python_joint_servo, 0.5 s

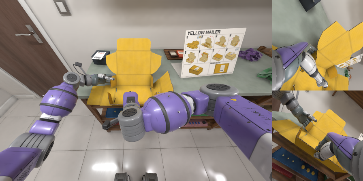R joints 89 19 -98 129 7 -106 98, 408 36 908, 29 2 -96, 95 6 29, 0, tips 16 39 124, 22 52 126, 4 52 124, -13 50 122. L joints 50 30 -12 83 88 -63 59, 574 124 942, -4 -100 -4, -80 1 61, 96, tips 15 18 120, 21 -112 120, 4 -113 122, -12 -113 119. Torso joints 438. Base. Head 0 50. Camera 161 0 1316, 64 0 -77, 0 -100 0
right.servo_j([1.552, 0.330, -1.718, 2.256, 0.116, -1.851, 1.708])
right.gripper.move(0.000)
right.move_thumb(0.016, 0.039, 0.124)
right.move_index(0.022, 0.052, 0.126)
right.move_middle(0.004, 0.052, 0.124)
right.move_ring(-0.013, 0.050, 0.122)
left.servo_j([0.870, 0.516, -0.218, 1.451, 1.539, -1.102, 1.024])
left.gripper.move(0.096)
left.move_thumb(0.015, 0.018, 0.120)
left.move_index(0.021, -0.112, 0.120)
left.move_middle(0.004, -0.113, 0.122)
left.move_ring(-0.012, -0.113, 0.119)
torso.move(0.438)
base.move(0.000, 0.000, 0.000)
head.move(0.000, 0.874)

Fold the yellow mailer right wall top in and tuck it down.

right.servo_j([1.599, 0.355, -1.539, 2.096, 0.446, -1.706, 1.592])
right.move_thumb(0.017, 0.064, 0.113)
right.move_index(0.020, 0.037, 0.120)
right.move_middle(0.005, 0.049, 0.123)
right.move_ring(-0.012, 0.047, 0.120)
left.servo_j([0.890, 0.471, -0.205, 1.388, 1.566, -1.075, 0.855])
left.move_index(0.021, -0.113, 0.120)
left.move_ring(-0.012, -0.113, 0.118)
